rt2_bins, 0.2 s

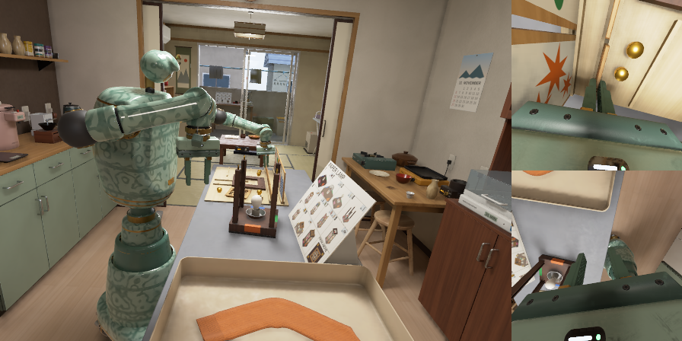R 419 -418 1120, 0 0 -100, -86 -51 0, 40. L 520 566 900, 11 2 -99, -98 -17 -12, 5. Base. Camera 678 -1165 1405, -12 95 -30, 99 15 7

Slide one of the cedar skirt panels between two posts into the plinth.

0 128 128 128 128 128 128 162 128 127 130 128 127 128 241 128 128 128
